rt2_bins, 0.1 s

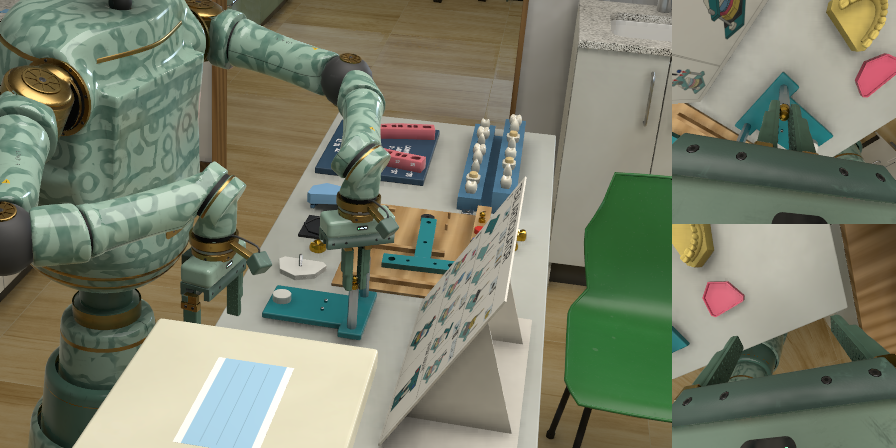R 380 -278 121, 0 0 -100, 0 -100 0, 110. L 498 -28 103, 1 0 -100, -75 -66 0, 12. Base. Camera 1062 -1510 974, -34 83 -44, 92 39 4

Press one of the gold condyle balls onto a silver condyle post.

0 128 128 128 128 128 128 0 128 128 132 128 128 128 254 128 128 128
